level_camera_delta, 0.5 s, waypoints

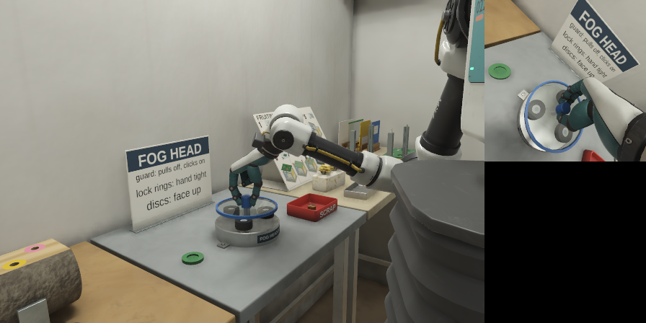R 0 285 855, 0 100 0, -86 0 52, 17, tips 15 29 124, 25 60 125, 5 61 125, -10 43 56, -22 42 51. Camera 1234, -1 21 98, 100 3 0

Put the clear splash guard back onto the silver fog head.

R503515499500500500485t504527490i497487495m500486493r500499500l500500500
